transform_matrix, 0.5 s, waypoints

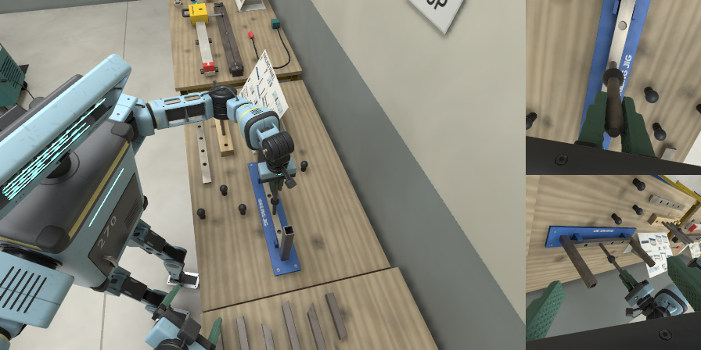R 409 -192 381, -3 76 -65, -85 33 42, 110. L 517 240 249, 2 -3 -100, -91 -41 0, 16. Base. Camera 578 -290 1088, -11 56 -82, 98 20 0
right matrix: -0.531 -0.847 -0.028 0.409 -0.560 0.326 0.762 -0.192 -0.636 0.421 -0.647 0.381; gripper: 0.110
left matrix: 0.413 -0.910 0.017 0.517 -0.910 -0.414 -0.026 0.240 0.030 -0.004 -1.000 0.249; gripper: 0.016
base: 0.000 0.000 0.000

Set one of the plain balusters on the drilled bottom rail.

right matrix: -0.531 -0.847 -0.028 0.410 -0.560 0.326 0.762 -0.192 -0.636 0.420 -0.647 0.381
left matrix: 0.413 -0.910 0.021 0.518 -0.910 -0.414 -0.018 0.240 0.025 -0.011 -1.000 0.248; gripper: 0.049
